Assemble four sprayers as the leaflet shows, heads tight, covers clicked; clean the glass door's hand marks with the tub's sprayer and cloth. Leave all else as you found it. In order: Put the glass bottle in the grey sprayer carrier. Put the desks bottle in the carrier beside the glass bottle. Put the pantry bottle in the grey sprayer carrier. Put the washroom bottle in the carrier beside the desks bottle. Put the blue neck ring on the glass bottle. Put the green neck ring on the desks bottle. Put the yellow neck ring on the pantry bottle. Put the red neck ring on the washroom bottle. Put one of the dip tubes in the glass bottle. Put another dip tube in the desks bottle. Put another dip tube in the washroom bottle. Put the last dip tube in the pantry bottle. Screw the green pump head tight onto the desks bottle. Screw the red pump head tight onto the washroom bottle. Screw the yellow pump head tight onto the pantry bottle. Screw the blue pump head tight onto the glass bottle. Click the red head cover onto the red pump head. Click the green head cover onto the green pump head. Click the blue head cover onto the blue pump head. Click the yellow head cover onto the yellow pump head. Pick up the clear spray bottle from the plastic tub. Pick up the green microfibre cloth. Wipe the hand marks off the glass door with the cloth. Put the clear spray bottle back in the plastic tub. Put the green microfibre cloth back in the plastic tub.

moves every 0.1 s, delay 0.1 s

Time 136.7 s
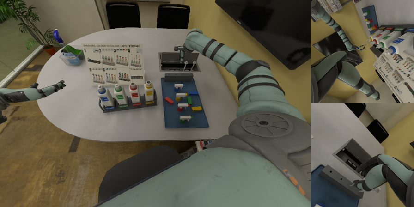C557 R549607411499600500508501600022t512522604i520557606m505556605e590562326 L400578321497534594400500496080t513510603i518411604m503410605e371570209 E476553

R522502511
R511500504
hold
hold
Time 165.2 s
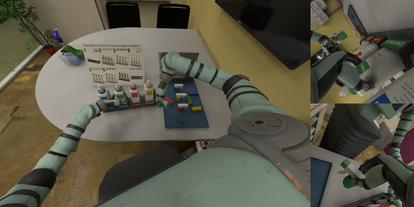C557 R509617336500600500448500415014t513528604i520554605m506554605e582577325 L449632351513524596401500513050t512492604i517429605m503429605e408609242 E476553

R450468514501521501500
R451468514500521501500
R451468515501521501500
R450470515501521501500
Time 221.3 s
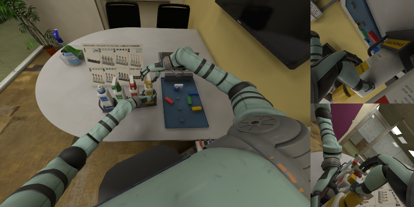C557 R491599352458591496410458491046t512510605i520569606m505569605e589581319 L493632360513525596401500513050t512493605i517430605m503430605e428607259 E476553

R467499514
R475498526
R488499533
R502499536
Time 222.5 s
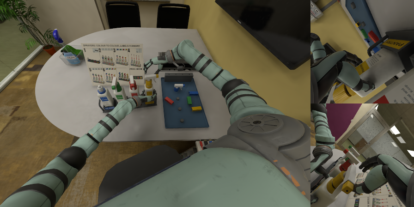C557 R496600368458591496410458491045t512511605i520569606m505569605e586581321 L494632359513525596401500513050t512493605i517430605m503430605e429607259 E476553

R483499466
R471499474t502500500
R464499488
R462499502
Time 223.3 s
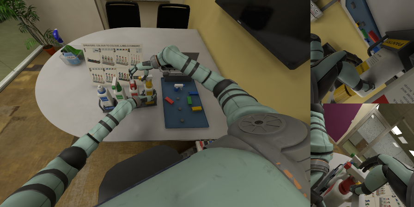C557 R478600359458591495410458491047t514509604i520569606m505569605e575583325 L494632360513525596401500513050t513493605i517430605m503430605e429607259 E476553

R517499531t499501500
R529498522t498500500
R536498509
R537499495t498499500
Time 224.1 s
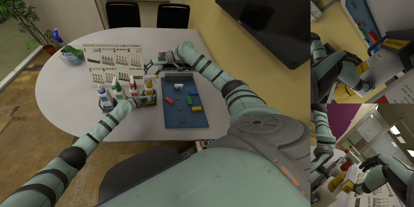C557 R497600367458591496410458491045t512511605i520569606m505569605e586581320 L494632359513525596401500513050t512493605i517430605m503430605e429607259 E476553

R485499467t501498500
R481498478
R480499487t503500500
R482499492t504503500
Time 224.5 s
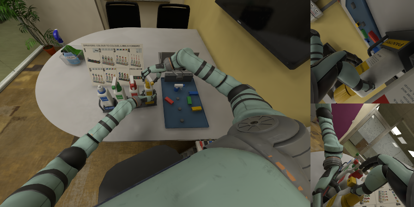C557 R493601353458591496410458491049t509507604i520569606m505569605e590583317 L493632360513524596401500513050t513493605i517430605m503430605e428608259 E476553

R486500495t505506500
Rt506508500
R505499502t507510500 Lt505461490i500521496m500508498
R520497508t507512500
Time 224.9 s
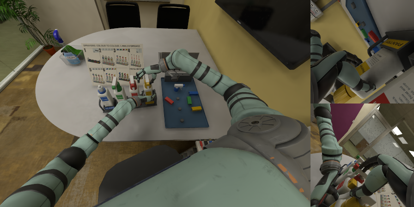C557 R488600351459591496410458491054t509502604i520569606m505569605e587583319 L493632360512524596401500513050t514495605i516431605m503432605e428608259 E476553

R522495509t506511500
R512497504t501504500
R502498500t498498501
Rt497496501
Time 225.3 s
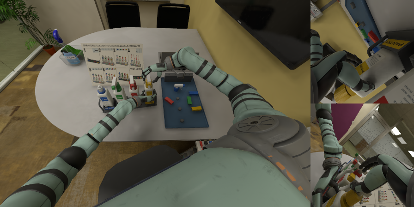C557 R495600354458591496410458491042t516514604i520569606m505569605e591582317 L494632360512525596401500513050t512493605i516430605m502430605e428607259 E476553

hold
Lt505463490i501523496m501511498
L500498499
hold
hold
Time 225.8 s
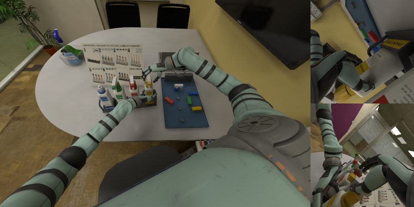C557 R495600354458591496410458491046t513510605i520569606m505569605e591582317 L494632360513525596401500513050t513493605i517430605m503430605e429607259 E476553

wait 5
R500498499 Lt504464491i500522496
R503493501500502499500 Lt502482498i500511499m500505499
R508489504499506498500t499503500i500497500m500497500 L499499497t500501500i500500501m500500501
R518490511497514497500t499505500i500495500m500495500 Li500499500m500499500
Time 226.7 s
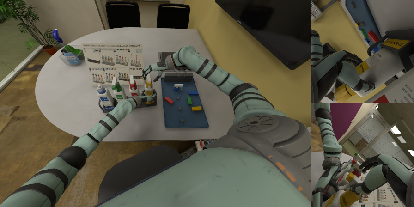C557 R496598355459591497409459494046t513510605i520569606m505569605e592581317 L494632360513525596401500513051t513493605i518429605m503430605e429607259 E476553

R528496518496522495500m500495500 Lt500501500i500499500m500499500
R535509522495528493500t500505500i500495500m500495500 L500497498t501500500i500499500m500498500
R537523523494532493500t500503499m500498499 Lt501501500i500498500m500497500
R535531523493533493500t501515496i499492498m500493498 L500497496t501507499i500492499m500491499
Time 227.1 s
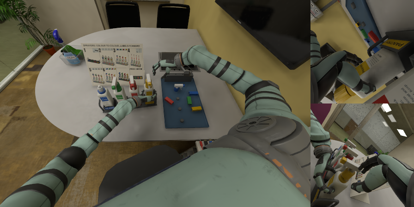C557 R510600364467594503410467530035t513515605i520563606m505563605e601574313 L494632359513525596401500513058t512497604i517426606m503427606e428607259 E476553

R535536523493534492500t500505499i500497500m500498500 L501497492t501511499i500486499m500488499
R534538523494534491500t501513497i499493499m500494499e504507493 L502498482t500508500i500489500m500492500
R534538523495534491500t500494502i500503501m500502502e498517494 L503498472t500503500i500497500m500498500
R534538523494534492500m500502501e493522497 L497497469t500498500i500504500
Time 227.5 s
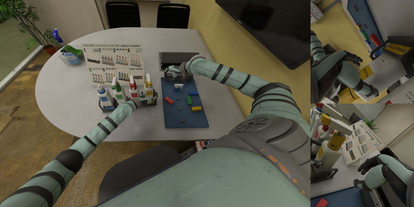C557 R526617374481598506435482574019t513526603i520557605m505558604e607572308 L494632354513525596401500513079t513506604i518413605m503416605e426608257 E476553

R535538523494534492500 L486497471t500497500i500504500e485511474
R533537522494533491500 L468498479e466498483
R530533521495530491500 L453498486e451484491
R522526516496523493500 L446499489e448477493
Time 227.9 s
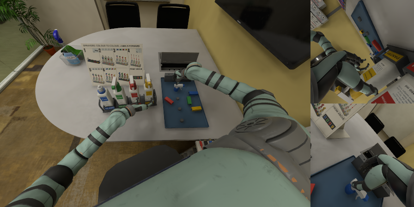C557 R541634385494600502477496597030t513518605i520561606m505561605e602581309 L484631343512525596401500513073t513503604i518418605m503418605e418613245 E476553

R513516509498515495500 L443499490e461485483
R507507503500508497500 L443497489e477497473
L445496488e486503470
L444497489e489502473
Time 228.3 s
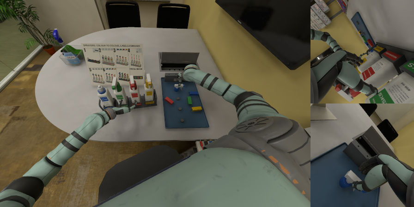C557 R548641389500600500497500600030t513518605i520561606m506561605e598586310 L460632338513525596401500513073t513503604i518418605m503418605e402608237 E476553

L443499490e489499477
L445499491e490497482
L449499494e491496488
L462498503e496496501
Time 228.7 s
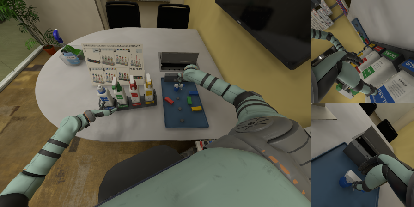C557 R548641389500600500497500600030t513518605i520561606m506561605e597586310 L436631335513525596401500514073t513503604i518418605m503418605e396607226 E476553

L478498513e501497513
L488498521e507500521
L494499524e512502524
L497499520
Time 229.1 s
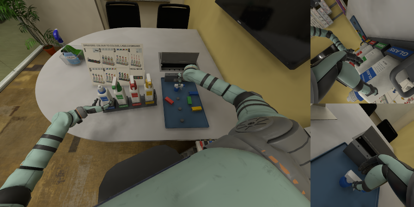C557 R548641389501600500497500600030t513518605i520561606m506561605e597586310 L427631341513525596401500514073t513503604i518418605m503418605e396606230 E476553

L498498513t500495500i500504500m500503500
L498498506t500490500i500509500m500508500
Lt500486500i500513500m500512500
Lt500487500i500513500m500512500
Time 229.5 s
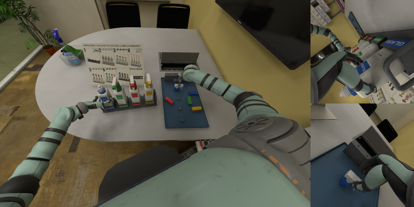C557 R548641389501600500497500600030t513518605i520561606m506561605e597586310 L426631347513525596401500513061t513497604i517424605m503423605e399606237 E476553

Lt500499500i501500500m500512500
Lt500485499i500508500m501502499
Lt501470496i500516499m501505499
Lt503458491i499524497m501508498
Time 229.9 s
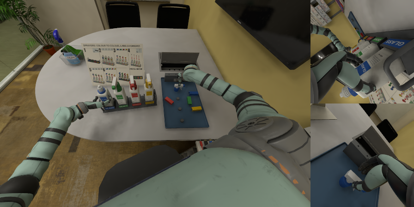C557 R548641389501600500497500600030t513518605i520561606m506561605e597586310 L426631347513525596401500513055t513495604i518427605m503428606e399606237 E476553

Lt503462491m500511498
Lt504462489i499526495m500514497
Li499526495
hold
L500499498
L500500498
hold
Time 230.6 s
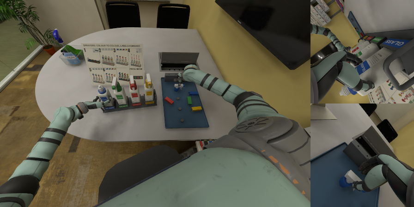C557 R548641389501600500497500600030t513518605i520561606m506561605e597586310 L426631347512525596401500513050t512491604i517429605m503429605e399606237 E476553

L500500499
L500501499
hold
hold
R499505499
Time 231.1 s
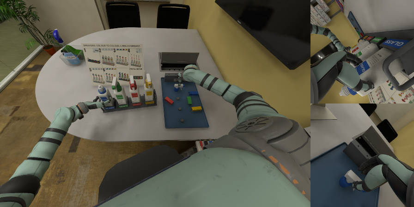C557 R548641389501600500497500600030t513518605i520561606m506561605e597586310 L426632347512524596401500513050t511491604i517429605m503429605e399606237 E476553

R499511500
R500513500
R500512499t500505500i500497500m500497500
R500506499t500507500i500491500m500491500
